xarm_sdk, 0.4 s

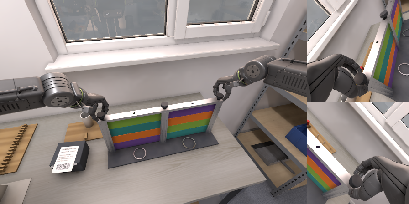R 631 -300 260, -2 -1 -100, 94 34 -2, 31, tips 11 17 104, 20 60 105, 5 62 105, -8 34 48, -18 34 44. L 525 190 259, -1 1 -100, -91 41 2, 29, tips 14 -19 104, 20 -60 105, 5 -61 105, -8 -35 48, -18 -35 43. Base. Head -1 41. Camera 137 -2 665, 75 -1 -66, -2 -100 0
right.set_servo_cartesian([631.3, -299.8, 259.6, -178.9, 0.1, 109.6])
right.set_gripper_position(331)
right.move_thumb(10.8, 17.1, 104.5)
right.move_index(20.3, 60.5, 105.3)
right.move_middle(4.8, 61.7, 105.1)
right.move_ring(-8.0, 34.0, 48.3)
right.move_little(-18.4, 34.0, 44.0)
left.set_servo_cartesian([525.2, 190.1, 259.2, 178.9, 0.4, -114.0])
left.set_gripper_position(310)
left.move_thumb(14.5, -18.6, 104.2)
left.move_index(20.1, -60.4, 105.1)
left.move_middle(5.2, -60.6, 104.9)
left.move_ring(-8.4, -34.5, 48.3)
left.move_little(-18.4, -34.8, 43.5)
base.move(0.0, 0.0, 0.0)
head.move(-1.0, 41.4)

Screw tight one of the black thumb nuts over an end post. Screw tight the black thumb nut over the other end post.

right.set_servo_cartesian([634.2, -300.1, 260.2, -179.8, -0.2, 161.0])
right.set_gripper_position(347)
right.move_thumb(11.9, 16.3, 104.5)
right.move_index(20.3, 61.8, 105.3)
right.move_middle(4.8, 61.2, 105.1)
right.move_ring(-7.9, 33.9, 54.2)
right.move_little(-17.4, 32.9, 48.0)
left.set_servo_cartesian([528.0, 188.6, 261.3, 180.0, 0.4, -58.0])
left.set_gripper_position(331)
left.move_thumb(13.6, -17.8, 104.2)
left.move_index(20.1, -61.4, 105.1)
left.move_middle(5.2, -61.8, 104.9)
left.move_ring(-8.3, -33.4, 51.2)
left.move_little(-17.4, -33.1, 46.7)
base.move(-0.1, 0.0, 0.0)
